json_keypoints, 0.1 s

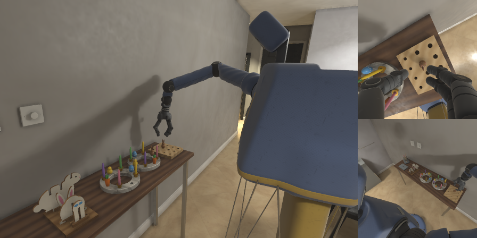R 756 -348 147, 9 6 -99, -64 -76 -11, 43, tips 0 -33 177, 15 32 178, -15 33 178. Base. Camera 139 944 659, 34 -90 -26, -93 -36 3
{"arm": {"points": [744.9, -355.1, 266.6, 775.7, -323.7, 150.7, 735.7, -371.6, 144.0], "thumb": [0.0, -33.0, 176.6], "index": [15.2, 32.0, 178.0], "middle": [-15.2, 32.5, 178.2]}, "base": [0.0, 0.0, 0.000]}

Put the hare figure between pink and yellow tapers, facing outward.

{"arm": {"points": [746.8, -365.0, 252.5, 774.8, -333.0, 136.0, 735.1, -381.2, 130.1], "thumb": [0.0, -32.6, 176.5], "index": [15.2, 32.1, 178.0], "middle": [-15.2, 32.9, 178.4]}}
